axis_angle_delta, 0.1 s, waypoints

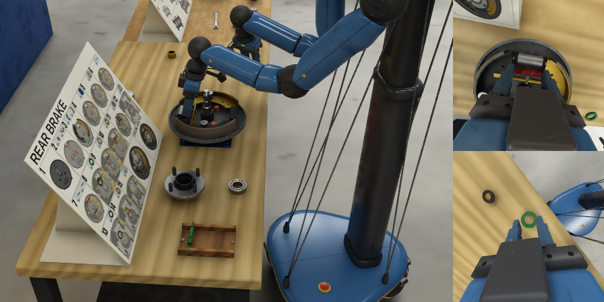R 257 -407 952, -24 -24 -94, -71 71 0, 34. L 529 -144 958, 21 -6 -98, -26 -96 0, 59. Base. Camera 677 1421 2038, -13 -77 -63, -98 18 -1

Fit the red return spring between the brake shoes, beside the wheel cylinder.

right position: -0.1 0.0 0.0; rotation: -0.34 -0.94 -0.02 0.6
left position: 0.0 0.0 -0.8; rotation: 0.01 -0.15 0.99 0.5; gripper: 4.9
base: 0.0 0.0 0.0
